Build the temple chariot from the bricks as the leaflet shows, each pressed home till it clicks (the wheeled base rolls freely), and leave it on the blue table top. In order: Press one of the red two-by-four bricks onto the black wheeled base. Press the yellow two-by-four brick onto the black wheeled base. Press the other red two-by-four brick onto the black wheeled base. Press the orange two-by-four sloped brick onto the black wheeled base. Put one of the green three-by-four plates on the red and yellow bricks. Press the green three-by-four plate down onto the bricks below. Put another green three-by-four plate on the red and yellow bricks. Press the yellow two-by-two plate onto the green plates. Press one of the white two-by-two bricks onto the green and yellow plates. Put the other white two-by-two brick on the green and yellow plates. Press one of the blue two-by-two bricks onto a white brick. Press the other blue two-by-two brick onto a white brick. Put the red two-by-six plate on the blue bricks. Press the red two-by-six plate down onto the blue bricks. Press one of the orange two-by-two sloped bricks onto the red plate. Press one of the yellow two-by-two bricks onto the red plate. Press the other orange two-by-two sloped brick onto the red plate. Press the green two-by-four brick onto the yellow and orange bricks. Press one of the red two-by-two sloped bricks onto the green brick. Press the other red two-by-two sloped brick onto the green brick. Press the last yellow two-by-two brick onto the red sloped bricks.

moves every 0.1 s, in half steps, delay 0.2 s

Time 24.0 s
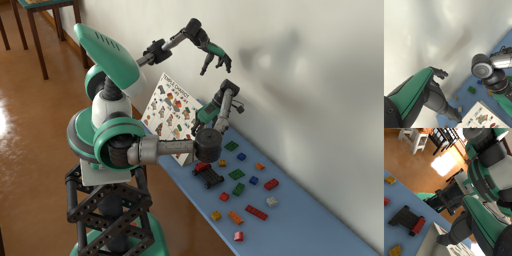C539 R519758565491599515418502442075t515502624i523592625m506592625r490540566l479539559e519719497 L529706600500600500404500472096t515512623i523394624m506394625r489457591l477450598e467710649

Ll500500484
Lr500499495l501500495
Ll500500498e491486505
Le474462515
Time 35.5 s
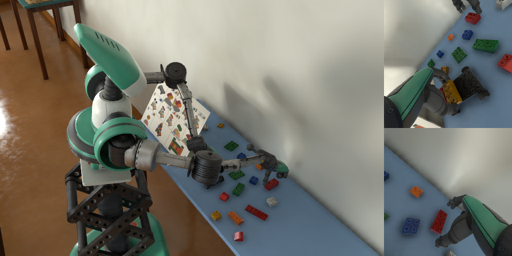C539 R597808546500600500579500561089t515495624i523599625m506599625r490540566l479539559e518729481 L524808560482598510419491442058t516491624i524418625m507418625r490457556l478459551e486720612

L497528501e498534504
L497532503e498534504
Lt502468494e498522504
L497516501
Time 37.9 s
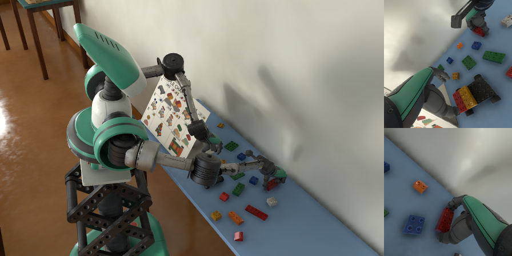C539 R597817547500600500579500562062t515508624i523584625m506584625r490540566l479539559e518735484 L528785565486599508417493444074t515499624i524409625m507409625r490459562l479460556e482710625

R497496501t501523497i499490499m500491498r500500497l500500498 L500394569495502491500e449452572
R497480501t502532495i498485499m500486497l501500497 L489400575496500494500r500500502
R495460502r500500497 L482402581496498494500r500500502l500500501
R473446502t502531494i499482498m500483497r500500497l501501497 L475410583496496494500e427470567
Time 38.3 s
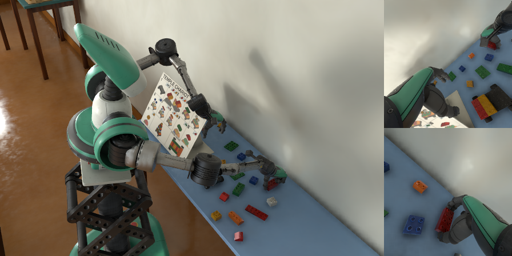C539 R597816547500600500579500562058t515510624i524583625m506583625r490540564l479539558e518734484 L529763578493600505416496446074t515498624i524409625m507409625r490459564l478460558e471700640

R445442503500502500500r500500497e500434448 L471414581496496494500e422476565
R413452506r500500497l500500498 L470424574496496494500e425484556
R391470507r500500497l500500498 L473436567498496495500
R378488508499502502500 L480462550499496497500
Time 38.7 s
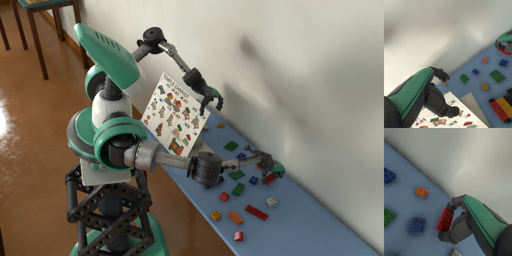C539 R590806548500600500579500561058t515510624i524583626m507583625r490540561l479540555e517723475 L525745594497600501417498445074t515498624i524409625m507409625r490459566l478460559e456695653

R373494509499504502500 L489482532
R373496509i498483498r499501498l500501498 L497496514500500500500
R373498511501502503500e484500461
R375498510501502503500e486502471
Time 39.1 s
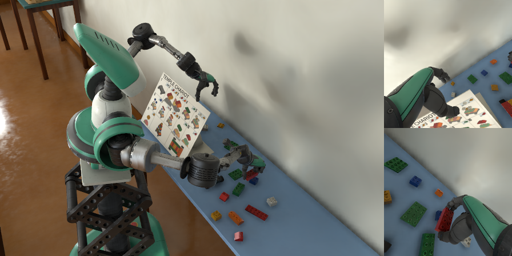C539 R569803549501600500580500560058t515510624i524583626m507583625r491540558l479540553e514719466 L521738603499600500418499443074t515498624i524409625m507409625r490459566l478460559e449695658

R377498510r500502499l500501499e489506478
R390500509500502500500e494510489
R405506506e498514499
R433514505499502502500
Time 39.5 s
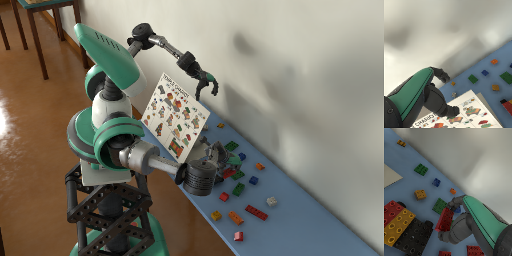C539 R541803551500600500581499559058t515510624i524583626m507583625r490542556l478541551e511721458 L521738603499600500418500443074t515498624i524409625m507409625r490459566l478460559e449696658

R460518503
R482514501
hold
hold
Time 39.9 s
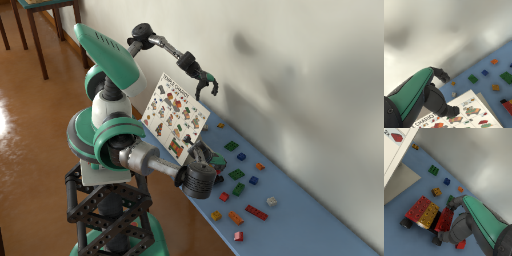C539 R529805552500600500582500557058t515510624i524583626m507583625r490542556l478542551e511723459 L521738604499600500418500443074t515498624i524409625m507409625r490459566l478460559e449696658

hold
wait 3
R497502507500502500500
R493506512
R492506514500502500500
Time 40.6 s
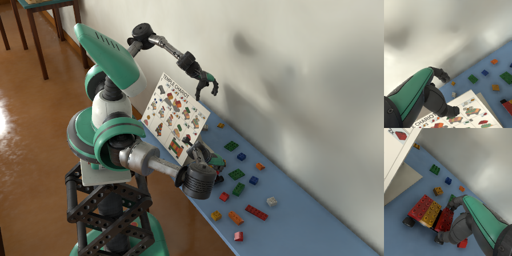C539 R529806552500600500582500558058t515510624i524583626m506583625r490542556l478542551e511723459 L521738603499600500418500443074t515498624i524409625m507409625r490459566l478460559e449696658

R494504510
R496504505500502500500
R497506501
R500504500
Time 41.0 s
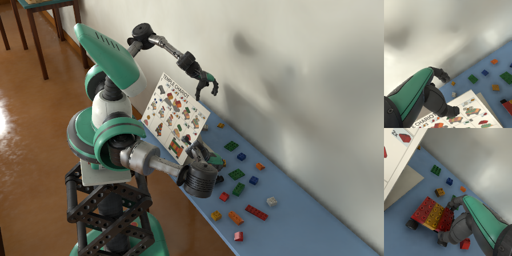C539 R528807554500600500583500557058t515510624i524583626m506583625r490542556l478542551e512725462 L521738604499600500418500443074t515498624i524409625m507409625r490459566l478460559e449696658

R500504500
R498502499
R494502498
R496504498
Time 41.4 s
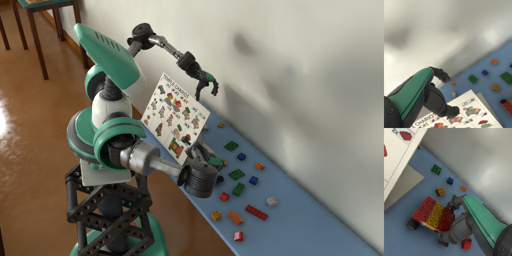C539 R528808554500600500583500556058t515510624i524583626m506583625r490542556l478542551e513725462 L521738603499600500418500443074t515498624i524409625m507409625r490459566l478460559e449696658

R500506500
R501512498
R501520498
R501524498
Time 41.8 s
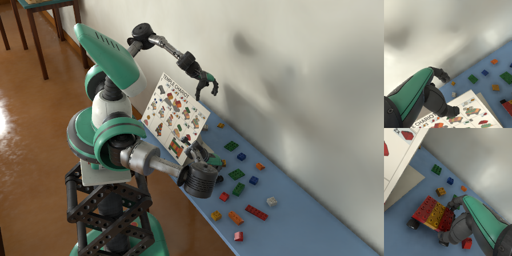C539 R527808554500600500583500556058t515510624i524582626m506582625r490542556l478542551e512726462 L521738603499600500418500443074t515498624i524409625m507409625r490459566l478460559e449696658

R501528498
hold
hold
R500512496e501500503
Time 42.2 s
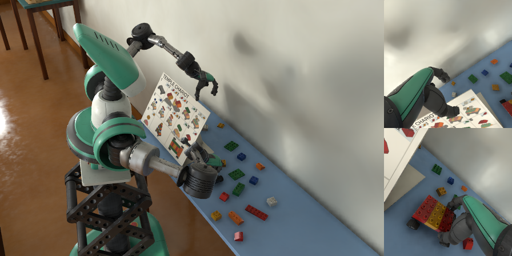C539 R527809554500600501583499556058t515509624i523581625m506581625r490542556l478542551e513726462 L521738603499600500418500443074t515498624i524409625m507409625r490459566l478460559e449696658

R500504496e501494503
R499504497
R499504497
hold
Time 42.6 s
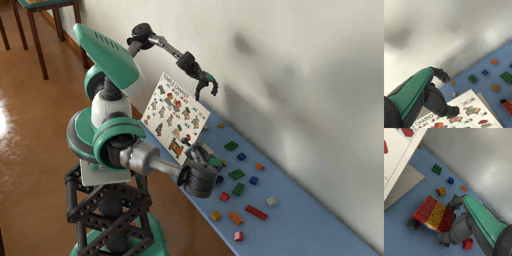C539 R527809554500600500583500556058t515509624i523582625m506582625r490542556l478542551e513725462 L521739604499600500418500443074t515498624i524409625m507409625r490459566l478460559e449696658

hold
hold
R500504500t501517499i499492500m500492499
R500502500t500501500i500500501m500499500
R500500500t500499500i500501500m500501500
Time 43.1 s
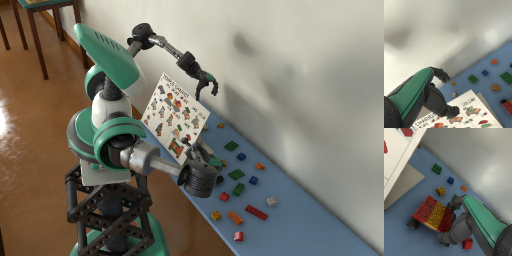C539 R527809554500600500583500556058t515509624i523582625m506582625r490542556l478542551e513725462 L521738604499600500418500443074t515498624i524409625m507409625r490459566l478460559e449696658

R498496499t500499500i500501500m500502500
R499480497t500499500i500502499m500502500
R502460494500496500500t500498500i500502500m500502500
R513446473498476499500t500493500i500508500m500508500r500500503l500499503
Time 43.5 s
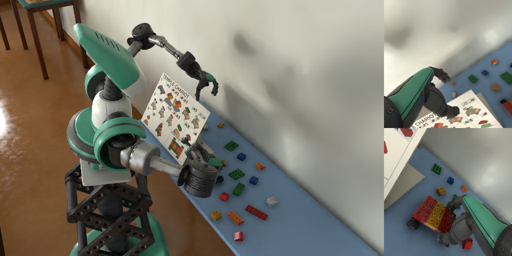C539 R527809554500600500583500556062t515507624i524584626m506584625r490542556l478542551e513725462 L521738603499600500418500443074t515498624i524409625m507409625r490459566l478460559e449696658

R524444447498456499500t500489500i500513500m500513500r500499504
R529464434500446500500t500489500i500512500m500512500r500497504l501498506e446456420
R530486432501446503500t500494500r500499505l500499504e453456440
R531500435501446503500m500503500l500500502
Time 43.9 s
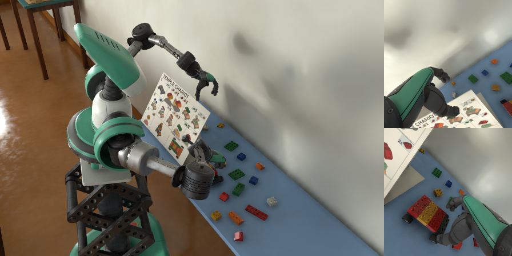C539 R530798547501600499570500571082t515498624i524595626m506594625r490542559l478540553e505717449 L521738604499600500418499443074t515498624i524409625m507409625r490459566l478460559e449696658

R530502441500450500500r500500504l500500502
R528504447500456500500r500500502e479496478
R525506450499458502500r500500502e478520474
R523508449499456502500l501500502e481540477
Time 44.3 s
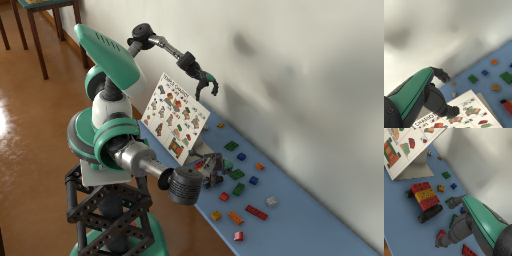C539 R536798535501600500541500591090t515494624i524599626m506599625r490540564l478540557e499712442 L521738604499600500418500443074t515498624i524409625m507409625r490459566l478460559e449696658

R526508441499450502500t500501500r500500501e482550480
R529508430499442502500e491542490
R532510420499432502500
R540510413500424500500
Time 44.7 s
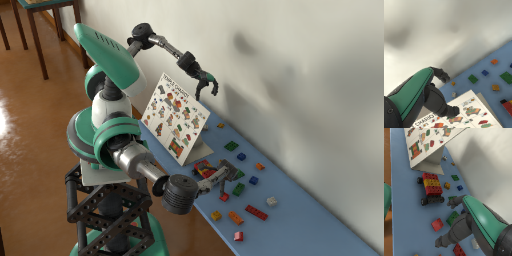C539 R542800524500600500510500600089t515495624i524599626m506599625r490540566l479539559e495720438 L521738603499600500418500443074t515498624i524409625m507409625r490459566l478460559e449695658

R543514412502420501500
R539526414501426503500
R530538432499438502500
R519544458497462501500
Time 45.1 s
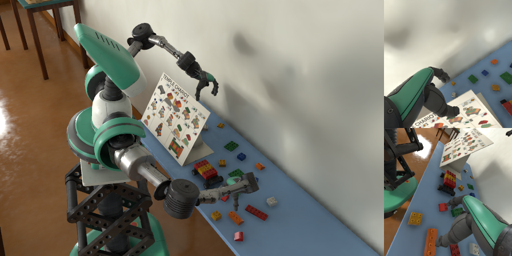C539 R549802507500600501460499591089t515495624i524599626m506599625r490540566l479539560e500725443 L521738603499600500418500443074t515498624i524409625m507409625r490459566l478460559e449696658

R508538481496482498500
R502522494496494498500
hold
hold
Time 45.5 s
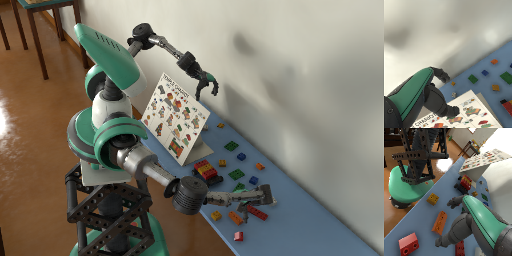C539 R553810499500600501440499580089t515495624i524599626m506599625r490540566l479539560e504728448 L521738604499600500418500443074t515498624i524409625m507409625r490459566l478460559e449696658

hold
hold
R500514504t500505500i500497500m500496500e507500509
R501528507i500496500m500495500e509506515
R501534507t500505500m500495500e509512515
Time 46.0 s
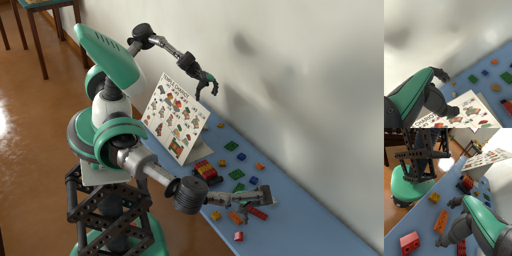C539 R553811499500600500439500579089t515495624i524599626m506599625r490540566l479539560e505728449 L521738603499600500418500443074t515498624i524409625m507409625r490459566l478460559e449696658

R499532502t500505500i500497500m500495500e504514510
R498520499t500505500i500497500m500495500
R500506500501498498500t500505500i500497500m500495500
Rt500505500i500497500m500495500
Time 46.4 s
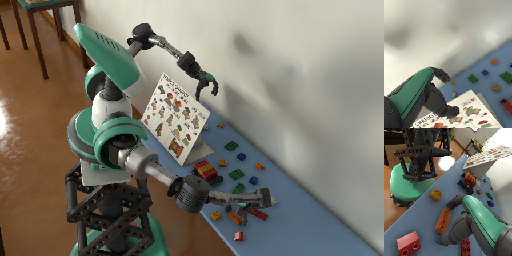C539 R553817500499600500439500580076t515502624i524594626m506593625r490540566l479539560e506730451 L521738604499600500418500443074t515498624i524409625m507409625r490459566l478460559e449695658

Rt500505500i500497500m500495500
Rt500505500i500497500m500495500
Rt500504500i500497500m500495500
Rt500504500i500497500m500495500
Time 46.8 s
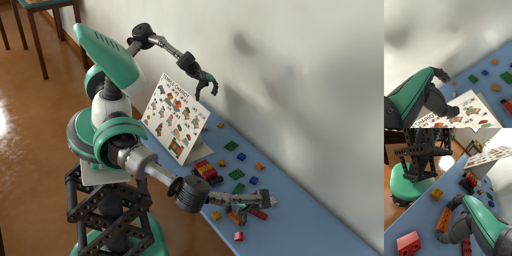C539 R553817500500600501439500579066t515508624i523590626m507589625r490540566l479539560e506730451 L521738604499600500418500443074t515498624i524409625m507409625r490459566l478460559e449696658

Rt500504500i500497500m500495500
Rt500499500i500496500m500500501
hold
Rt500501500i500501500m500499500
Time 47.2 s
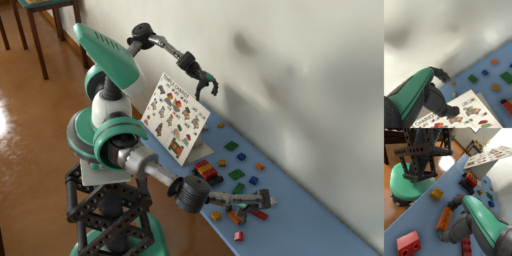C539 R553817500500600501439500579061t515510624i523587626m506586625r490540566l479539560e506730451 L521738604499600500418500443074t515498624i524409625m507409625r490459566l478460559e449696658

R499502497t500507500i500501500m500497500r500500499l500500499
Rt501512499i500498500m500495499r500500497l500500497
Rt501512499i500495500m500494499
Rt500510499i500494500m500493499r500500497l501500497
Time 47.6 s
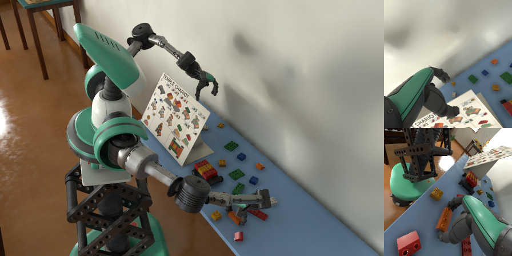C539 R553817500500600501439500579061t515511624i524587626m506587625r490540565l479539559e506730451 L521738604499600500418500443074t515498624i524409625m507409625r490459566l478460559e449696658

Rt500510499i500493500m500492499r500500497l501501498
Rl501501498
Rr500500497l500500498
hold
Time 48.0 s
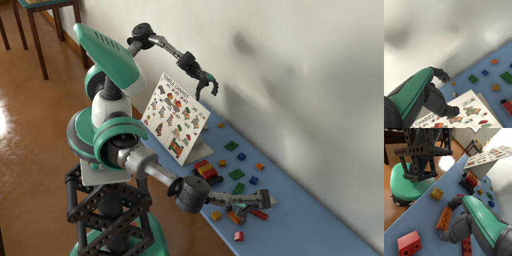C539 R553817500500600500439500579059t515512624i524587626m506586625r490540560l479540555e506730451 L521738604499600500418500443074t515498624i524409625m507409625r490459566l478460559e449696658

Rt500511499r500501497l500500498
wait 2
R498482504500504500500r499501498l500501498
R495464511500512500500
R487454531501530498500
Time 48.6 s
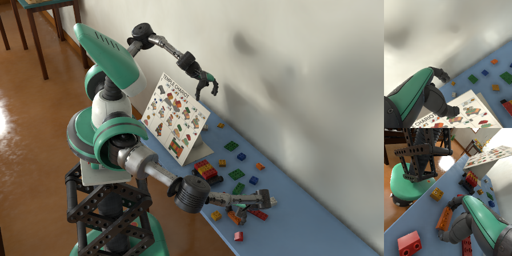C539 R553816500500600500439500580059t515512624i524586626m506586625r490541557l479540552e506730451 L521738604499600500418500443074t515498624i524409625m507409625r490459566l478460559e449696658

R477462551498550499500i499495500r500502499l500501499
R469472565498568499500e467476459
R466482573501576498500e465476460
R465486574503576499500e472478469
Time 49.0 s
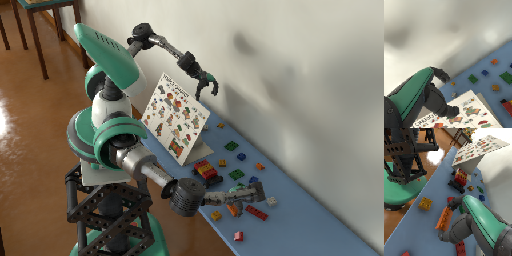C539 R549809509500600499467501594059t515512624i523586626m506586625r490543556l478542551e500726443 L521738603499600500418500443074t515498624i524409625m507409625r490459566l478460559e449696658

R466488573503574499500
R472488564503566499500
R475488557503556499500
R475490550501550498500e506490507
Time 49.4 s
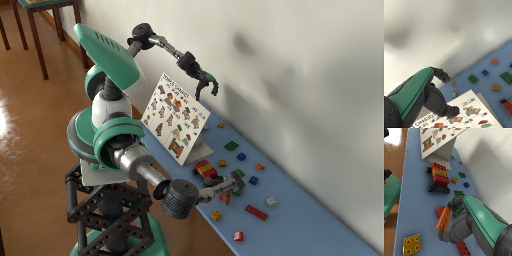C539 R543807523500600499517501599059t515512624i523586626m506586625r490543556l478542550e496721439 L521738603499600500418500443074t515498624i524409625m507409625r490459566l478460559e449696658

R475492550501548498500e508502507
R475492550501550498500e508522507
R478494549502550501500e514530514
R480494550500554500500e521536524
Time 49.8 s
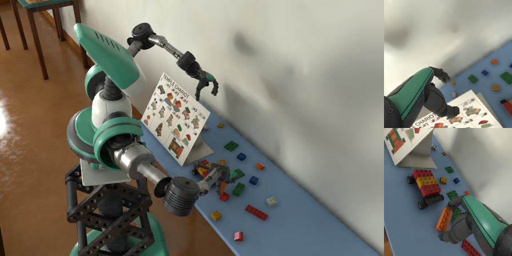C539 R537805533500600499549501587059t515512624i523586626m506586625r490543556l478542550e498721441 L521738603499600500418500443074t515498624i524409625m507409625r490459566l478460559e449696658

R477496556501556498500
R479500552502552496500
R485510537501538498500
R492514520500522500500
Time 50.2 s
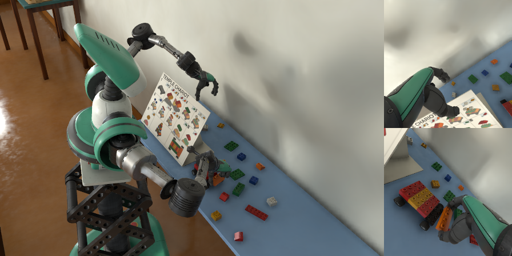C539 R533805543500600500577500564059t515512624i523586626m506586625r490543556l478542550e503728447 L521738603499600500418500443074t515498624i524409625m507409625r490459566l478460559e449696658

R497510507500510500500
hold
hold
hold
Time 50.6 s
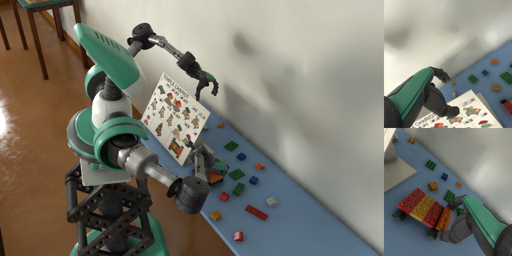C539 R532807546500600500583500556059t515512624i523586626m506586625r490543556l478542550e506731451 L521738603499600500418500443074t515498624i524409625m507409625r490459566l478460559e449696658

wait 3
R496502505502500501500
R493504508504500502500
R493504508
R496504505504500502500
R498504504
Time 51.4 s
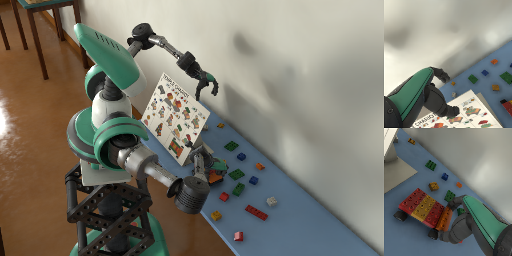C539 R531807546499600501583500556059t515512624i523586626m506586625r490543556l478542550e506731451 L521738603499600500418500443074t515498624i524409625m507409625r490459566l478460559e449696658

R499504502
R499504502
R500504500
R496504498
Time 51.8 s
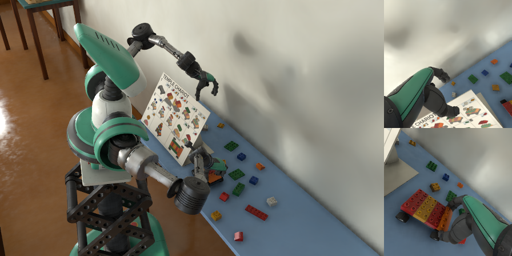C539 R531808547499600502583500556059t515512624i523586626m506586625r490543556l478542550e506732451 L521738603499600500418500443074t515498624i524409625m507409625r490459566l478460559e449696658

R495502496
R496504498
R500504500
R502506501
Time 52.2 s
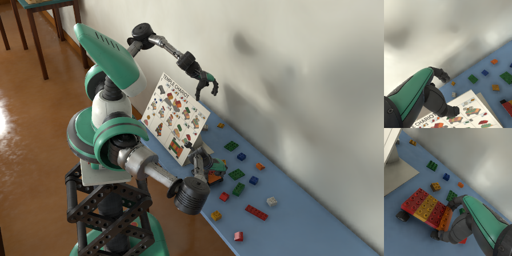C539 R531808547499600502583500556059t515512624i523586626m506586625r490543556l478542550e505732451 L521738604499600500418500443074t515498624i524409625m507409625r490459566l478460559e449696658

R503508499
hold
hold
R501508498
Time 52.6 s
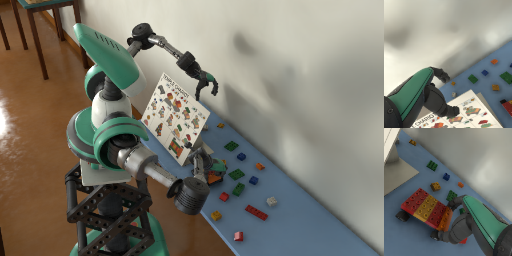C539 R531809547499600503583500556059t515511624i523586626m506585625r490543556l478542550e506732451 L521738603499600500418500443074t515498624i524409625m507409625r490459566l478460559e449696658

R501512498t500520498i500492500m500491500r500499501l500499501
R500518500t501531494i500486499m500486498
R500522500m500485498
R499526497t502533494i499486499r500501500l501501500
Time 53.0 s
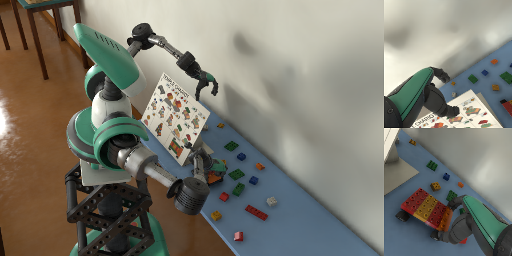C539 R531809547499600503583499556058t515511624i523585626m506585625r490543556l478541551e506733451 L521738603499600500418500443074t515498624i524409625m507409625r490459566l478460559e449696658

Rt502532494i499486499m499485498
R501518498
R501508498
R502500496e503492503
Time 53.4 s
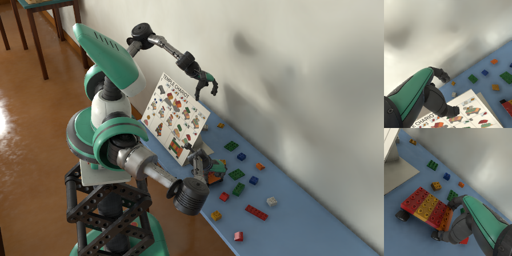C539 R531810547499600503583499556058t515512624i524584625m506584625r490543556l478542551e506733452 L521738603499600500418500443074t515498624i524409625m507409625r490459566l478460559e449696658

R499500497
hold
hold
hold
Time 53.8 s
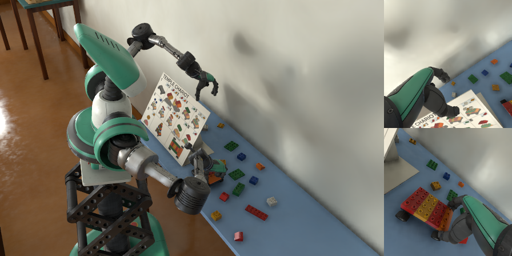C539 R531810547499600503583499556058t515512624i524584625m506584625r490543556l478542551e506732452 L521738604499600500418500443074t515498624i524409625m507409625r490459566l478460559e449696658

R500500500t501516498i499493500m500492499
R500498500t500499500i500499500m500499500
R500496500t500499500i500501500m500501500
R500492500t500499500i500501500m500501500
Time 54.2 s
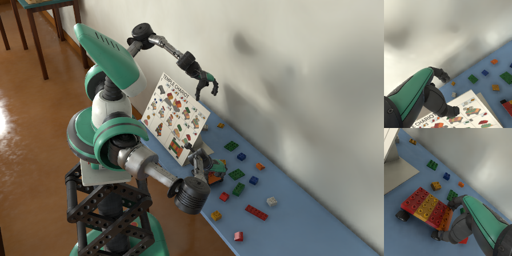C539 R531810547499600503583499556058t515511624i523585626m506585625r490543556l478542551e506732452 L521738604499600500418500443074t515498624i524409625m507409625r490459566l478460559e449696658

R500476500t500499500i500502500m500502500
R500460500t500498500i500503500m500503500
R500452500t500490500i500508500m500508500r500498503l500498502
R500458500t500492500i500506500m500506500r500499504l500499502
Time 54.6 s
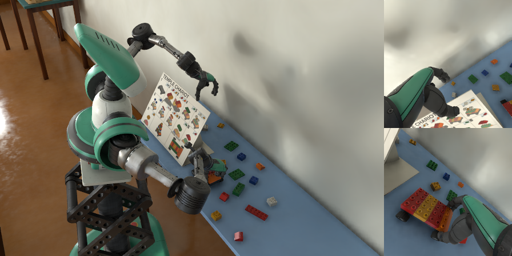C539 R531807547499600502583500556063t515509624i523587626m506587625r490543556l478542551e505731451 L521738603499600500418500443074t515498624i524409625m507409625r490459566l478460559e449696658

R500476500t500495500i500502500m500503500r500498506l501498505
R502490501l500499504
Rr500500503l500499502
Rt500501500r500500502l500500502
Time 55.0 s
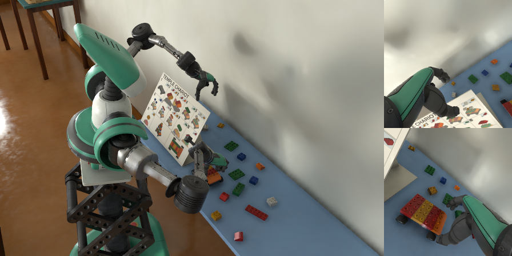C539 R531800547499600502583500556077t515501625i524593626m506593625r490541562l479540555e505728450 L521738603499600500418500443074t515498624i524409625m507409625r490459566l478460559e449696658

Rr500499503
Ri500501500m500499500r500500502
Rt500497500i498504500m499488499r500499501
Rt500492500i495509500m499462481l500500501
Rt500488499i494511499m499456462
